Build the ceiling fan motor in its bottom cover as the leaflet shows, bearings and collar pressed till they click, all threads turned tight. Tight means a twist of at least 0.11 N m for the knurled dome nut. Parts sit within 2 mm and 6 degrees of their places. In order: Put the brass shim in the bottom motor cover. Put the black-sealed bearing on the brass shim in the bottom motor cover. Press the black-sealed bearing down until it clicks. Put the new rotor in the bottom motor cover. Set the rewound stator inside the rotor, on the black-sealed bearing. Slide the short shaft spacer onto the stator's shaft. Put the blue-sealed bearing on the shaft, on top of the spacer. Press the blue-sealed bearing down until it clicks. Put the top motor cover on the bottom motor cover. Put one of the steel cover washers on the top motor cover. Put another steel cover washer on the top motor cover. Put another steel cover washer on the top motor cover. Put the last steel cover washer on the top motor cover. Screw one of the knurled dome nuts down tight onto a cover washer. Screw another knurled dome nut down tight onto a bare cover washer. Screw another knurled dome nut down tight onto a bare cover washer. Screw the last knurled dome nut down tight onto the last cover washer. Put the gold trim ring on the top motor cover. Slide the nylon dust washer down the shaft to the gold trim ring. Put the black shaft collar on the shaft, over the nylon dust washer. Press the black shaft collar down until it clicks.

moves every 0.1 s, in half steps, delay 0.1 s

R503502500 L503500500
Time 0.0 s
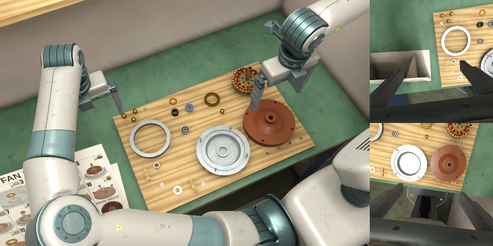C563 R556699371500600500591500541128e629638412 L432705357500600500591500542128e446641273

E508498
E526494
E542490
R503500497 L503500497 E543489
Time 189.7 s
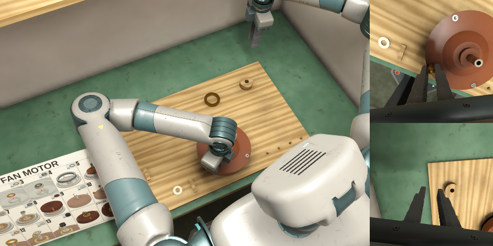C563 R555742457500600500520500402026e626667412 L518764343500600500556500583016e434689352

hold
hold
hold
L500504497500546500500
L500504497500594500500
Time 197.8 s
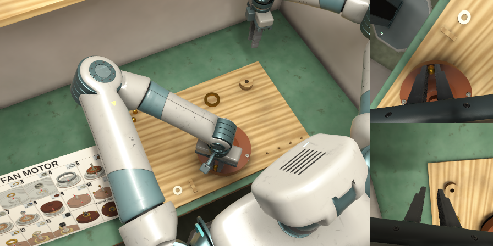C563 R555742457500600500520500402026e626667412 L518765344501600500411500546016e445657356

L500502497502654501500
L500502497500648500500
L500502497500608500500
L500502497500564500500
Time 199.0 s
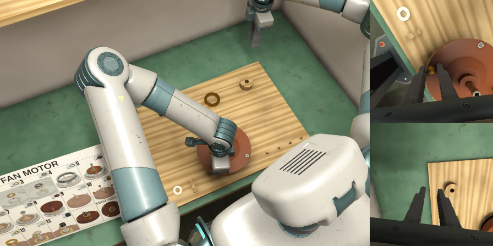C563 R555742457500600500520500402026e626667412 L518765343500600500484500599025e449651356

L498502499500348500500
L500502500502346501500
L500502497502346501500
L501502498502346501500e483534500
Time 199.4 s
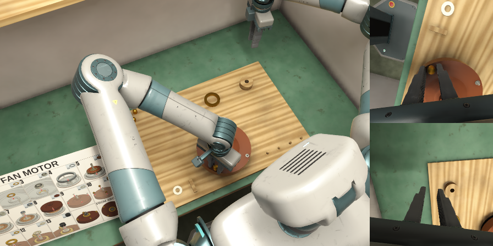C563 R555742457500600500520500402026e626667412 L517765344500600500417500556025e445657356

L500500497500346500500
L500500497500346500500
L500500497501346498500
L500502497502346501500
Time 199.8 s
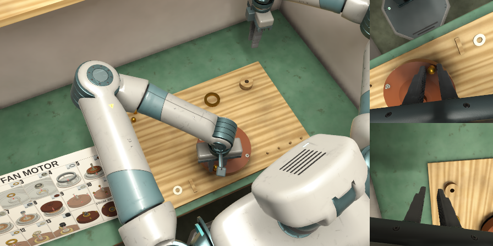C563 R555742457500600500520500402026e626667412 L518765344500600500403500476025e442662356

L500502497500346500500
L500502497500346500500
L500502497500346500500e488532496
L500500497500346500500
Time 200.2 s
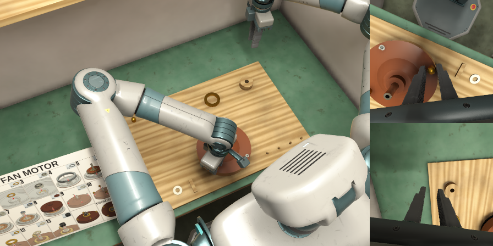C563 R555742457500600500520500402026e626667412 L518765343500600500452500412025e439669355

L500500497500346500500
L501500498500346500500
L498502499500346500500
L500502497500346500500
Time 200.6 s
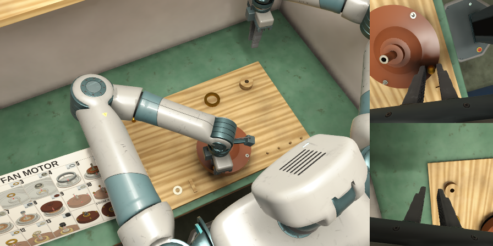C563 R555742457500600500520500402026e626667412 L518765343500600500533500406025e437674355

L498502499500346500500
L500502497500346500500
L501502498502346501500
L501502498500362500500
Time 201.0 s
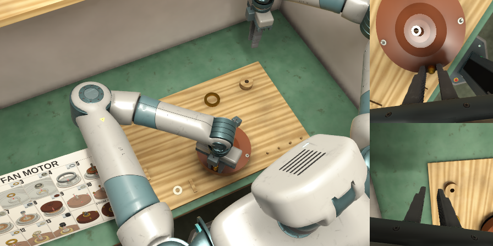C563 R555742457500600500520500402026e626667412 L518765343500600500592500462025e435680353

L500500497500440500500e500512497
L500500497500530500475
L500500497500602500500
L500502497500638500500
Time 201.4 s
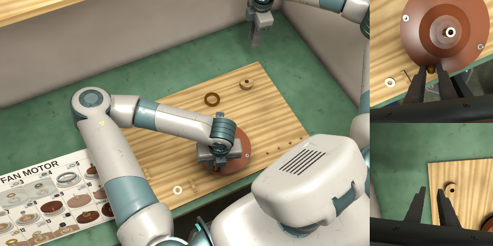C563 R555742457500600500520500402026e626667412 L518765343500600500600500506016e435684353

L500502497500650500500e510458507
L500502497500652500500
L500502497500654500500
L500502497500654500500
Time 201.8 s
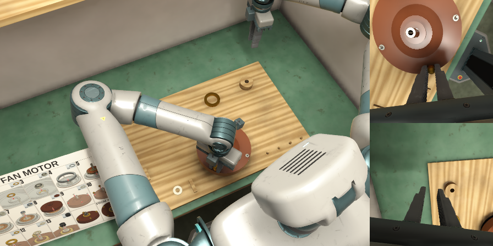C563 R555742457500600500520500402026e626667412 L518765343500600500576500435016e436678354

L500502497500654500500
L500502497500654500500e516458505
L500502497500654500500
L500502497500654500500
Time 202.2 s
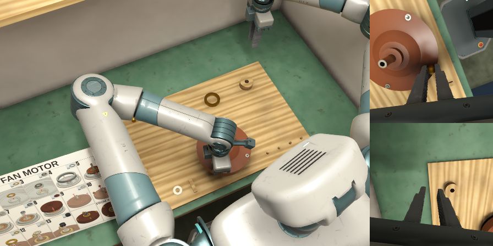C563 R555742457500600500520500402026e626667412 L518765343500600500514500401016e438672355

L500502497500654500500
L500502497500654500500
L500502497500654500500
L500502497500654500500
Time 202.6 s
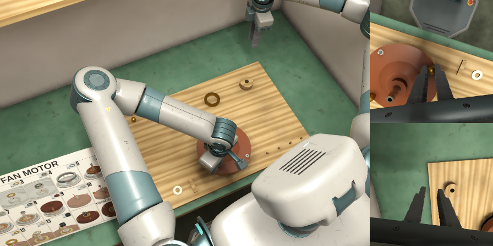C563 R555742457500600500520500402026e626667412 L518765344500600500428500430016e440666356

L500502497500654500500
L500502497500654500500e523460502
L500502497500654500500
L500502497502654501500
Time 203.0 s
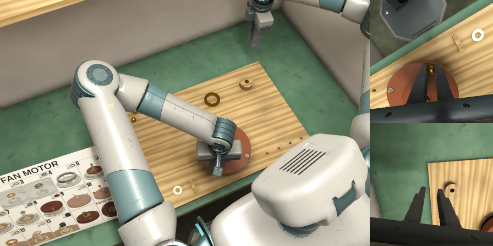C563 R555742457500600500520500402026e626667412 L518765344500600500400500507016e443660356

L500502497502654501500
L500502497502654501500
L500502497500654500500
L500502497499648502500
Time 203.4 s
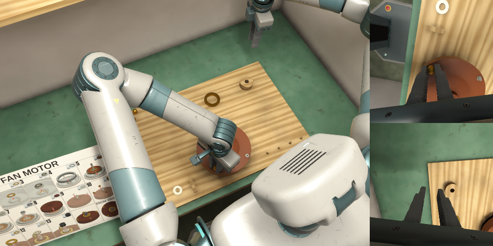C563 R555742457500600500520500402026e626667412 L518765344500600500438500579016e447654356

L500502497500608500500
L500502497500564500500
hold
hold
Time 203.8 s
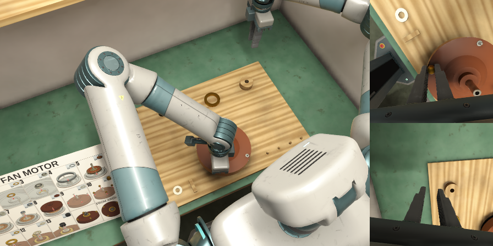C563 R555742457500600500520500402026e626667412 L518765343500600500498500600016e450649356

hold
hold
L500502497500454500510
L500502497500406500509
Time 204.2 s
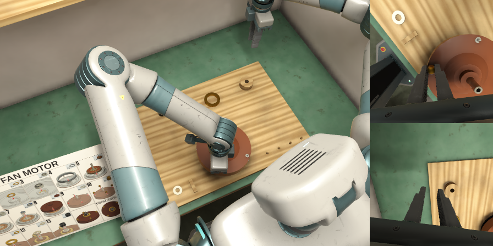C563 R555742457500600500520500402026e626667412 L518765343500600500502500600016e450649356

L500502497500368500500
L498502499500352500500
L498502499500348500500
L500502500502346501500
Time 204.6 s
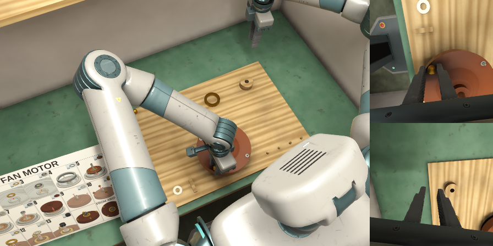C563 R555742457500600500520500402026e626667412 L518765343500600500448500585025e447653356

L500502497502346501500
L501502498500346500500
L500500497500346500500e482532497
L500500497500346500500
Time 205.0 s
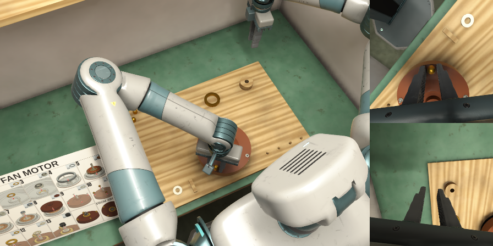C563 R555742457500600500520500402026e626667412 L518765344500600500404500529025e444660356

L500500497500346500500
L500502497502346501500
L500502497502346501500
L500502497502346501500
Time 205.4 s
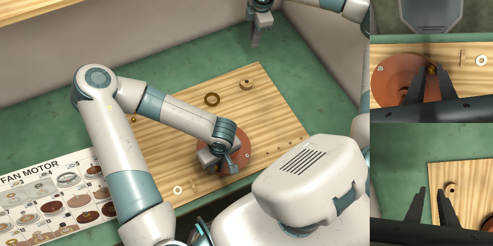C563 R555742457500600500520500402026e626667412 L518765343500600500420500439025e441665356

L500502497501346498500
L501502498501346498500
L500502497500346500500e486538495
L500502497500346500500
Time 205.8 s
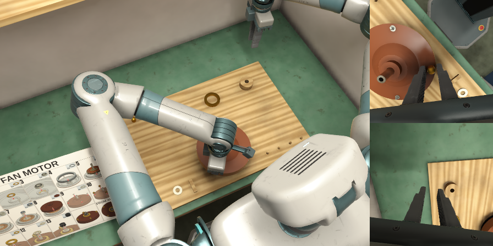C563 R555742457500600500520500402026e626667412 L518765343500600500492500400025e438672355

L500502497500346500500
L498502499500346500500
L498502499500346500500
L498502499500346500500e490536493
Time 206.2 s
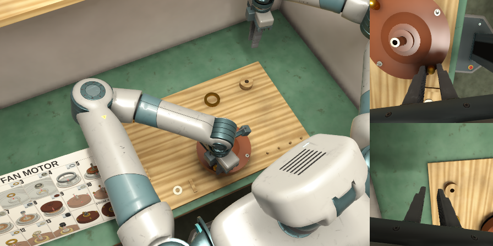C563 R555742457500600500520500402026e626667412 L518765343500600500560500420025e436678354

L501500498500346500500
L501500498500360500500
L500502497500438500500
L500502497500528500475
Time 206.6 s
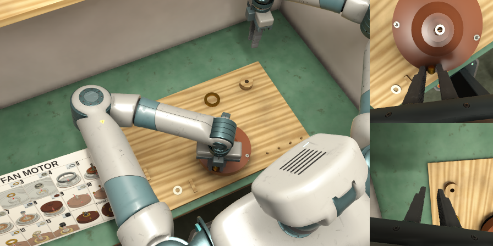C563 R555742457500600500520500402026e626667412 L518765344500600500600500491025e435683353

L500502497500602500500
L500502497500638500500e505460506
L500502497500650500500
L500502497500654500500
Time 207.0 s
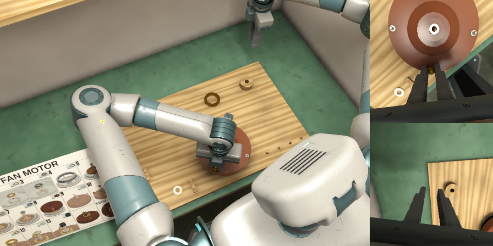C563 R555742457500600500520500402026e626667412 L518765344500600500596500472016e435682353

L500502497500654500500
L500502497500654500500
L500502497500654500500e514460505
L500502497500654500500
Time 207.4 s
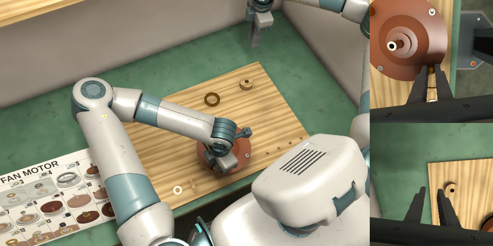C563 R555742457500600500520500402026e626667412 L518765344500600500544500410016e437675355

L500502497500654500500
L500502497500654500500
L500502497500654500500
L500502497500654500500e515458504
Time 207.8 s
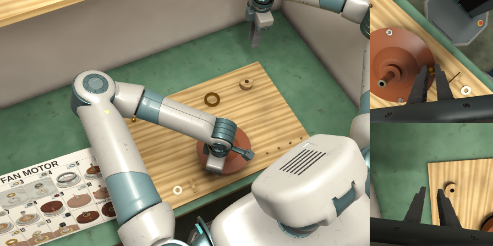C563 R555742457500600500520500402026e626667412 L518765343500600500472500404016e439669355

L500502497500654500500
L500502497500654500500
L500502497500654500500
L500502497500654500500
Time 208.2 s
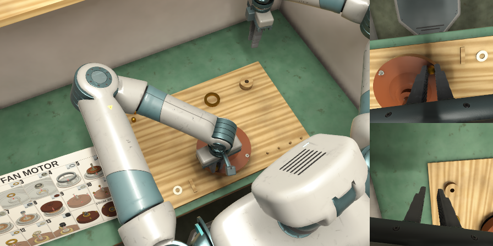C563 R555742457500600500520500402026e626667412 L518766343500600500406500466016e442663356

L500502497500654500500
L500502497500654500500
L500502497500654500500
L500502497500654500500
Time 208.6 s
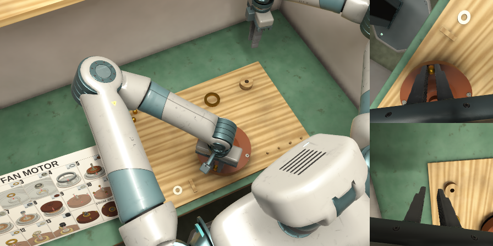C563 R555742457500600500520500402026e626667412 L518766343500600500411500547016e445657356

L500502497500654500500
L500502497500648500500e527460500
L500502497500608500500
L500502497500564500500
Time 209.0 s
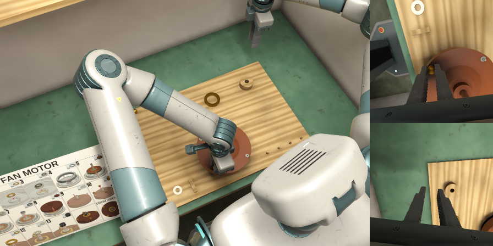C563 R555742457500600500520500402026e626667412 L518766343500600500465500594016e448652356

hold
hold
hold
hold
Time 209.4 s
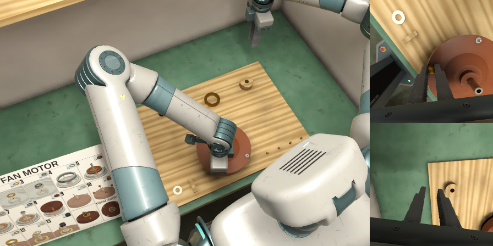C563 R555742457500600500520500402026e626667412 L518766343500600500502500600016e450649356

L500502497500454500510
L500502497500406500509
L500502497500368500500
L501502498500352500500
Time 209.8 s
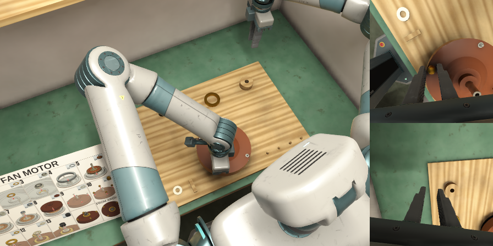C563 R555742457500600500520500402026e626667412 L518766343500600500492500600025e449650356

L501502498500348500500
L500502500502346501500
L498500499502346501500
L498500499502346501500
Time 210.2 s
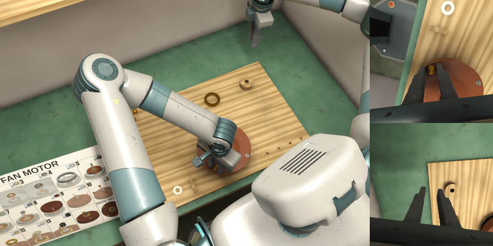C563 R555742457500600500520500402026e626667412 L518766343500600500418500557025e445656356

L500500497500346500500
L500502497501346498500
L500502497501346498500e484536495
L500502497500346500500
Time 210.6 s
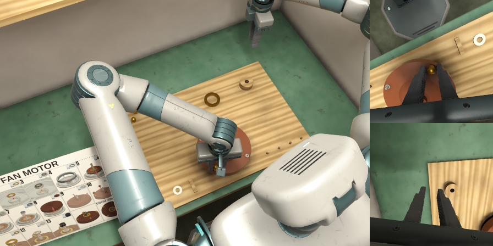C563 R555742457500600500520500402026e626667412 L518766344500600500401500487025e442663356

L500502497500346500500
L501502498500346500500
L500502497500346500500
L500502497500346500500
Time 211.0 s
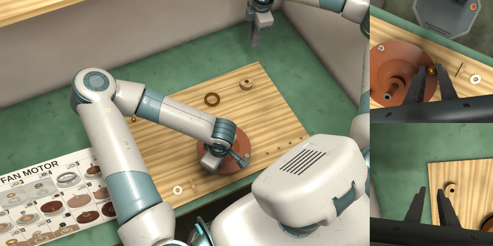C563 R555742457500600500520500402026e626667412 L518766343500600500452500412025e439668355

L500502497500346500500
L500502497500346500500
L500502497500346500500e489536494
L498500499500346500500
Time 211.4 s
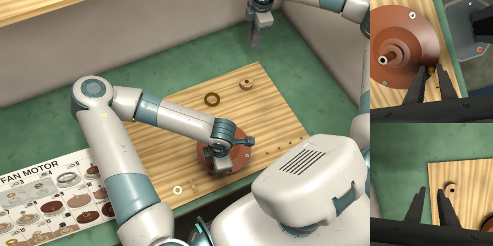C563 R555742457500600500520500402026e626667412 L518766343500600500533500406025e437675354

L500502497500346500500
L501500498500346500500
L501502498500346500500
L501502498500362500500
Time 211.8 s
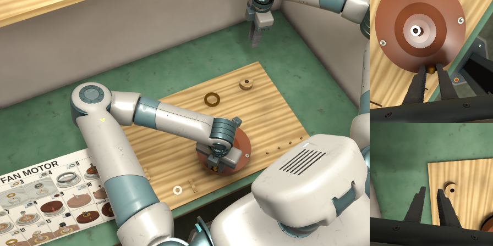C563 R555742457500600500520500402026e626667412 L518766343500600500592500461025e435681354

L500502497500438500500
L500502497500528500475e499486502
L500502497500602500500
L500502497500638500500
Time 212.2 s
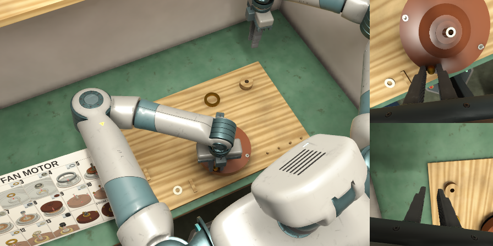C563 R555742457500600500520500402026e626667412 L518766344500600500599500511024e435685353

L500502497500650500500
L500502497500652500500
L500502497500654500500e512456507
L500502497500654500500
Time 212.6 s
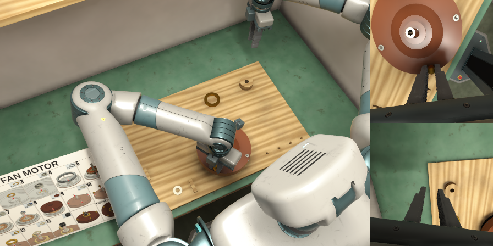C563 R555742457500600500520500402026e626667412 L518766343500600500576500435016e436679354

L500502497500654500500
L500502497500654500500
L500502497500654500500
L500502497500654500500
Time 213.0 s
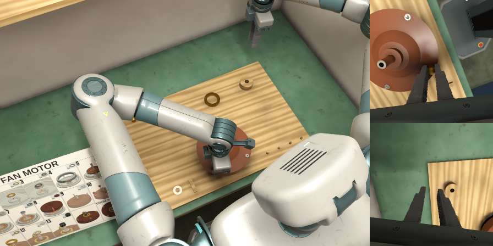C563 R555742457500600500520500402026e626667412 L518766343500600500503500400016e438672355

L500502497500654500500
L500502497500654500500
L500502497500654500500
L500502497500654500500
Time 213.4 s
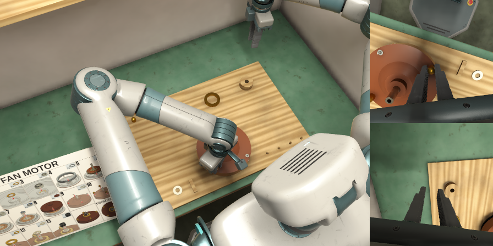C563 R555742457500600500520500402026e626667412 L518766343500600500436500423016e441666356

L500502497500654500500
L500502497500656500500e526456502
L500502497500656500500
L500502497500654500500
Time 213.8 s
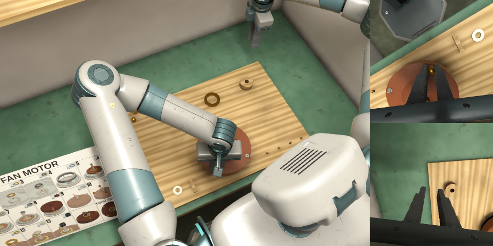C563 R555742457500600500520500402026e626667412 L518766343500600500400500507016e443661356

L500502497500654500500
L500502497500654500500
L500502497500654500500
L500502497500646500500
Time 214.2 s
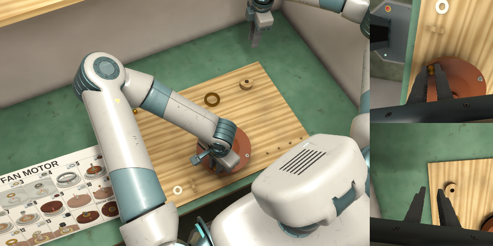C563 R555742457500600500520500402026e626667412 L518766343500600500431500572016e447654356

L500502497500608500500
hold
L500502497500526500500
hold
